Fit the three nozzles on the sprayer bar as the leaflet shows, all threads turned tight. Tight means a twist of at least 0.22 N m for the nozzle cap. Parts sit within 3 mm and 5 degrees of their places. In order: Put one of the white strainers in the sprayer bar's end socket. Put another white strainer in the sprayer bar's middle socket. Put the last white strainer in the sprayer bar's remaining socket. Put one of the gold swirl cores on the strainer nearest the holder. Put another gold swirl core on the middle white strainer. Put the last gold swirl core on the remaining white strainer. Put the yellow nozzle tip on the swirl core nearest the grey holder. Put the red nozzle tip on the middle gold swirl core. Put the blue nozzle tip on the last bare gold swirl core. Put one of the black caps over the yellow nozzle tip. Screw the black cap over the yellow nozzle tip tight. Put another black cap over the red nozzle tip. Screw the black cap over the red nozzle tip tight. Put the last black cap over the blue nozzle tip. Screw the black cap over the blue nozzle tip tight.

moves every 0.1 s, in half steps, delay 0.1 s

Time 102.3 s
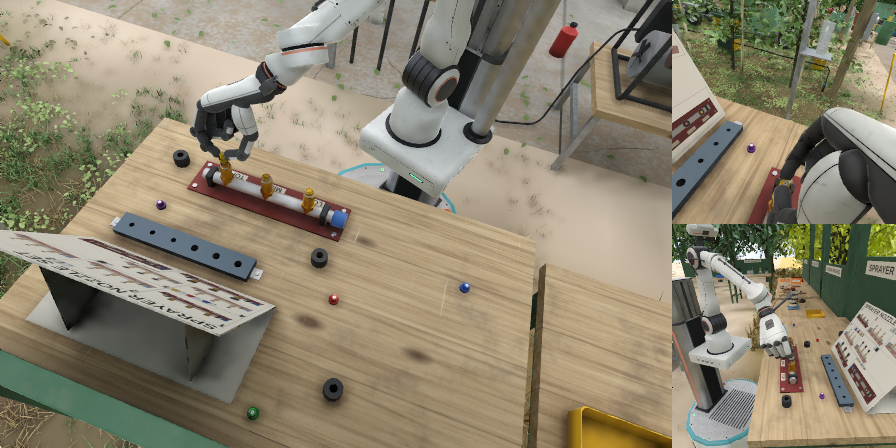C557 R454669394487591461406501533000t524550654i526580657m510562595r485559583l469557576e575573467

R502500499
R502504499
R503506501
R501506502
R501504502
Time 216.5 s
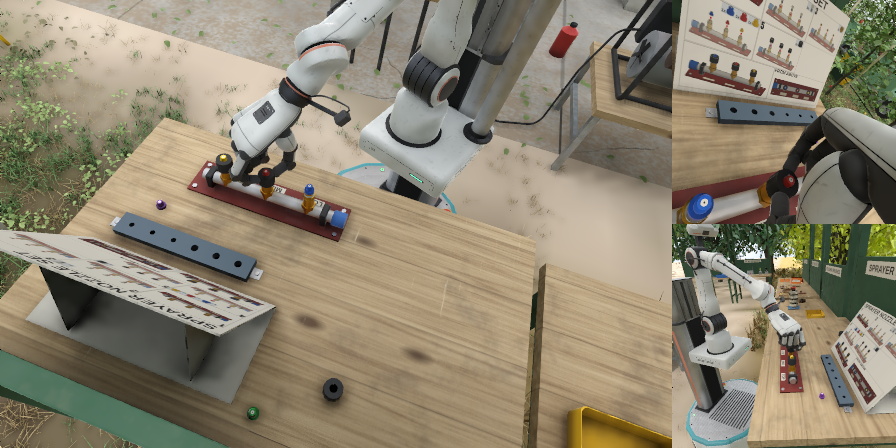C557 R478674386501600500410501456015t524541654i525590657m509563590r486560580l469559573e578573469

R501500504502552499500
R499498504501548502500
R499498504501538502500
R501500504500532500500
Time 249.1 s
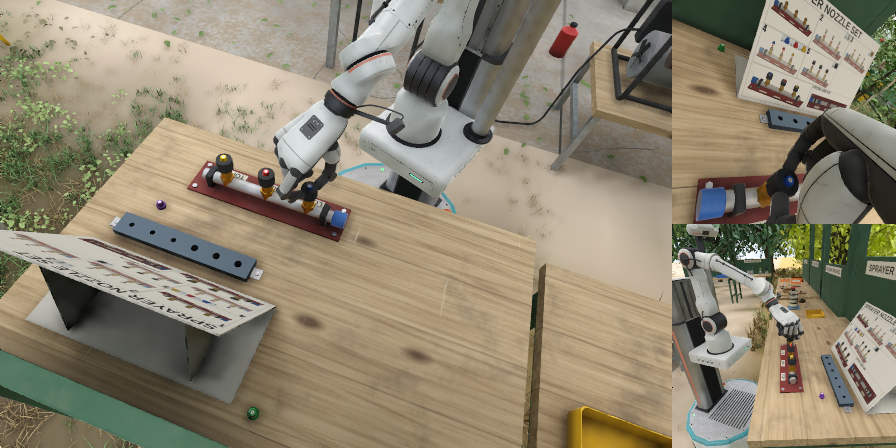C557 R501674378501600500417501445015t524541654i525590656m509564589r486561579l469560572e585573477

R501498502503558501500
R501498502503568501500
R501498502502584499500
R501498502502596499500
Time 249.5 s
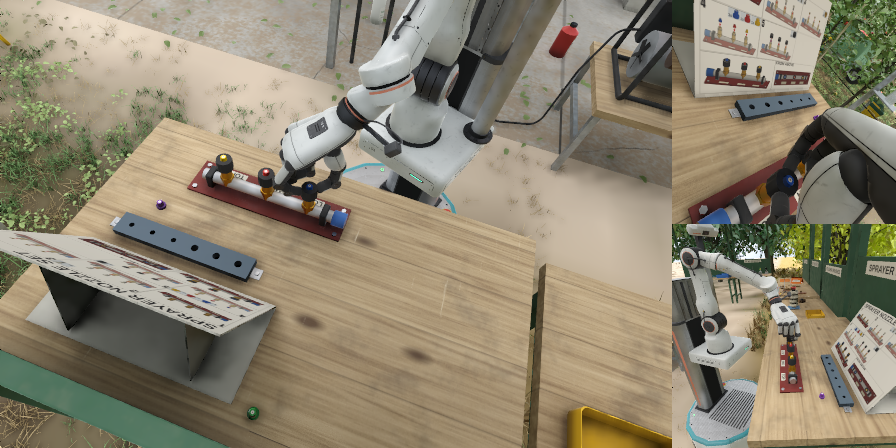C557 R501674378501600500401501485015t524541654i525590656m509564589r486561579l469560572e581573473

R501500502502604499500
R503500501502606499500
R503498501501610497500
R503498501503610495500
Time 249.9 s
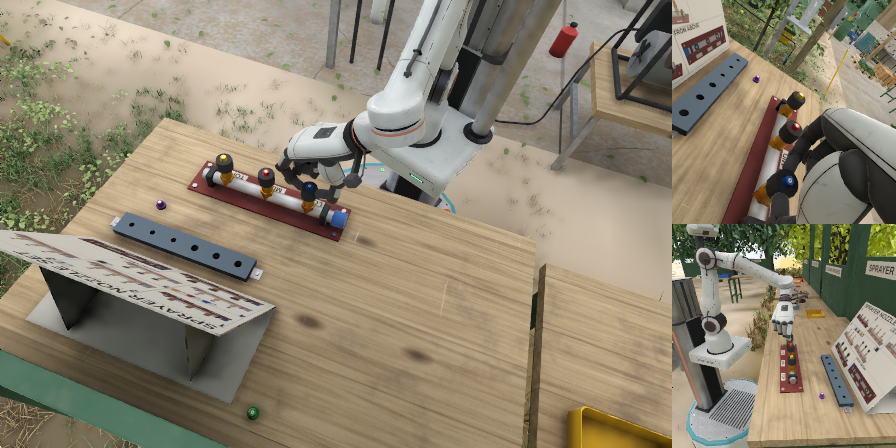C557 R502674378499600499418500557015t524540655i525589656m509564589r486561579l469560572e572574454

R503500501503612495500
R502500499501606496500t502510496i501491496
R500500500499592496500t500503499i500497499
R501498502499564496500t500499500i500501500
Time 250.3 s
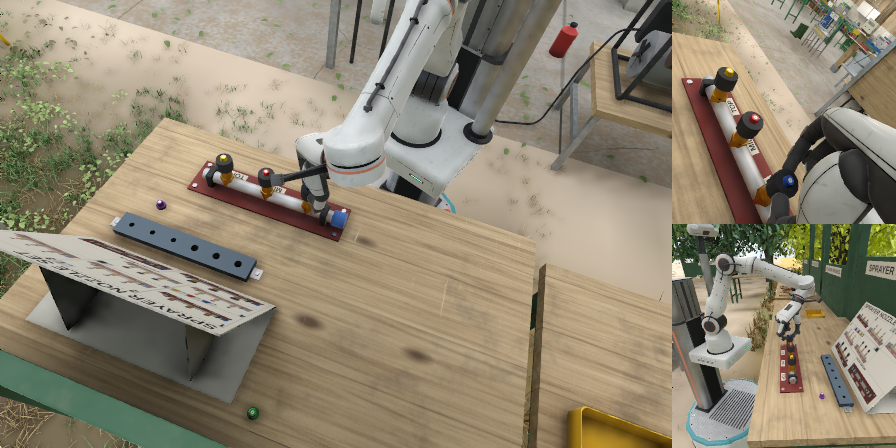C557 R502674378499600500485500599015t524540655i525590656m509564589r486561579l469560572e560582434

R501498502501508496500t500499500
R501500504501454496500t500499500i500502500
R501500504499416498500t500498500i500502500
R499498504499396498500t500495501i500506500m500499503r500499502l500499502
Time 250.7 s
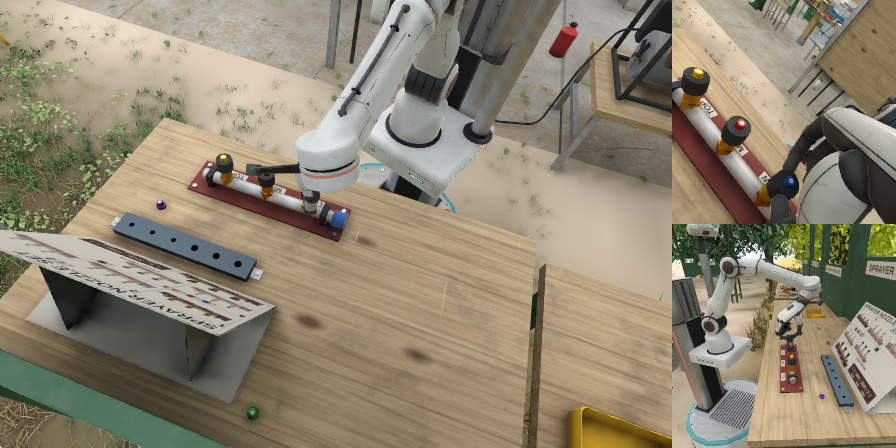C557 R502674378500600501496499600018t523538655i525591657m509564589r486561579l469560572e558584432

R499498504500388500500t500495500i499505499m500499508r500496505l500499504
R499498504498388501500t500498500i499503500m500499508r500497509l501497508
R501498502498394501500t500502499i499501500m500500509r500499505l501498504
R501498502498396501500m500499507r500500503l502497505
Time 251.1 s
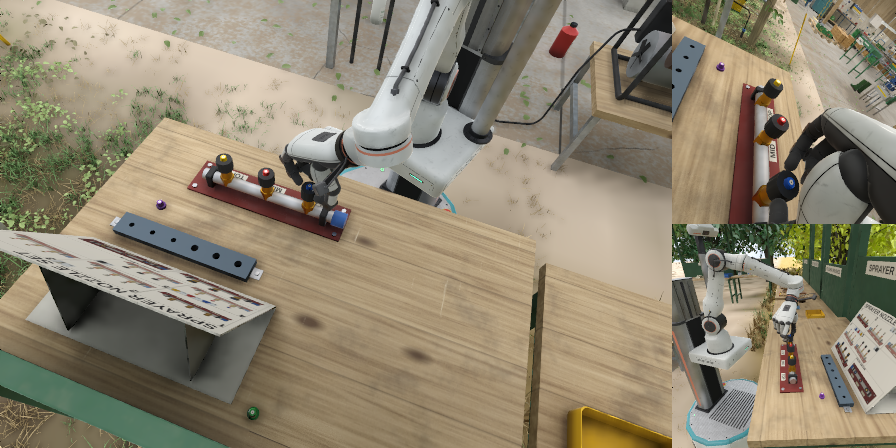C557 R501674378501600501425500566025t523533655i524597656m509563597r486558585l469558577e570575449

R501498502498396501500m500499506r500500503l501498504
R501498504498400501500
R501498502496412501500r500500503l500500503
R499498503496428499500m500500501r500500503
